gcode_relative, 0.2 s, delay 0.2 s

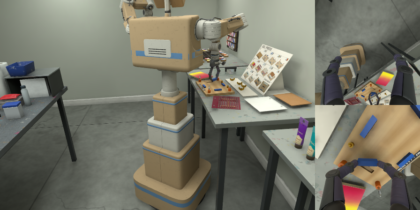R 364 -175 881, 0 0 -100, -96 27 0, 44, tips 0 -31 146, 0 30 146. L 392 429 1130, 0 0 -100, 99 -12 0, 126, tips 0 75 146, 0 -74 147. Base. Camera -1248 -781 1412, 75 53 -40, 56 -83 -6

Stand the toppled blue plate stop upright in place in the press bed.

T1 G91 G1 X3.0 Y8.3 Z0.8 A-0.1 B-0.4 C-8.0 S29.6
